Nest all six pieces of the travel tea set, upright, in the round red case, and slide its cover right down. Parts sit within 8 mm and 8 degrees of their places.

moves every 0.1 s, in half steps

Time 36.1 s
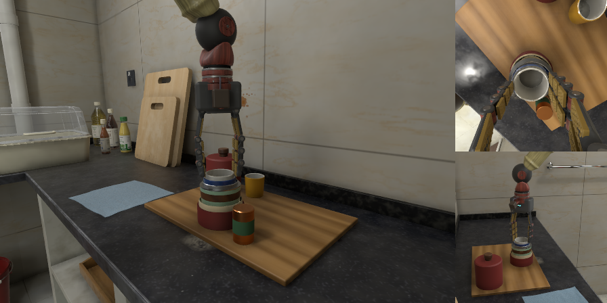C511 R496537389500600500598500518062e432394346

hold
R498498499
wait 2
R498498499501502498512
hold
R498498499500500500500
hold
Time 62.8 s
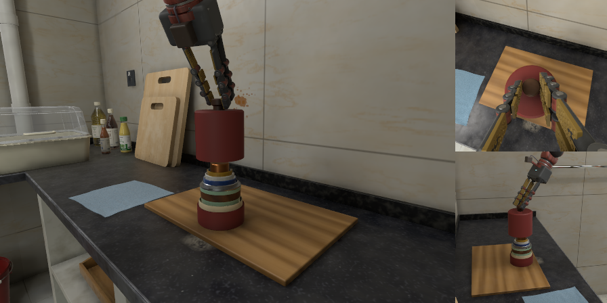C511 R496499390525581553590500457030e407373320

R495550478
R498556496
R497554501
R496550500
R497550498
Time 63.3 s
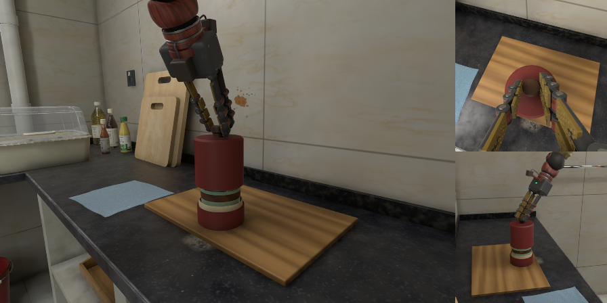C511 R495514388525581553590500457030e412379322

R498546499
R498544499
R498532499
R498524499
R497516498
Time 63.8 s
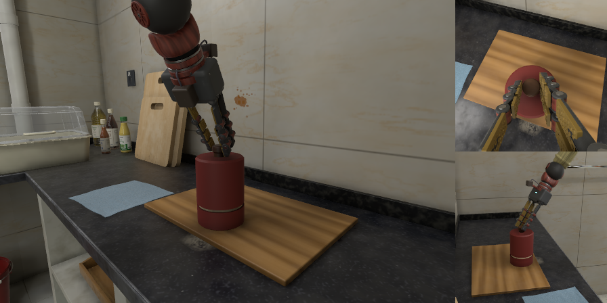C511 R495523388525581553590500457030e416386324

R497514498
R498508499
hold
hold
R498496499500500500500
hold
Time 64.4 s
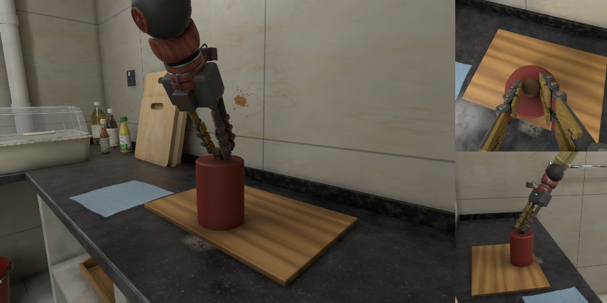C511 R495525388525581553590500457030e417387324

hold
hold
hold
R498498499500500500527
hold
hold
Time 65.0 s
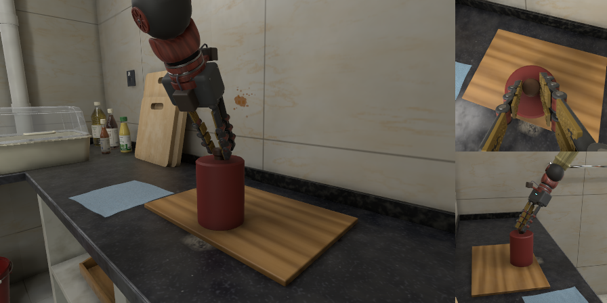C511 R496525388525581553590500457032e417387324

hold
hold
hold
hold
hold
R496494500
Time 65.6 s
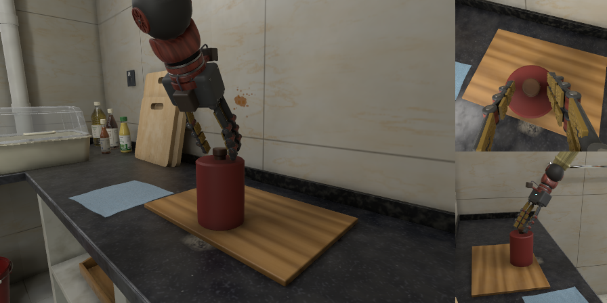C511 R496525388525581553590500457058e417387324

R496482500
R493464496
R489436484
R483414468
R479402455
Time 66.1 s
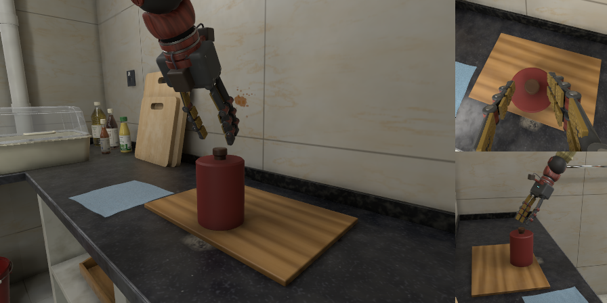C511 R494514385525581553590500457058e411380321

R475410453
R479432463
R487458475
R493480488
R498492496
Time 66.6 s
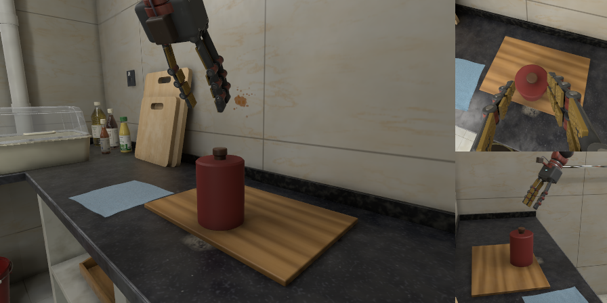C511 R490500377525581553590500457058e401371315

hold
hold
hold
hold
hold
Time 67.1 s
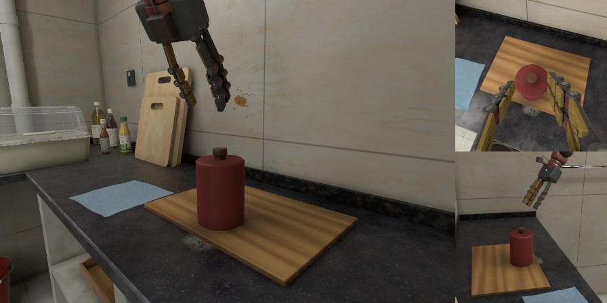C511 R490500377525581553590500457058e401371315

R498498499
hold
hold
hold
hold
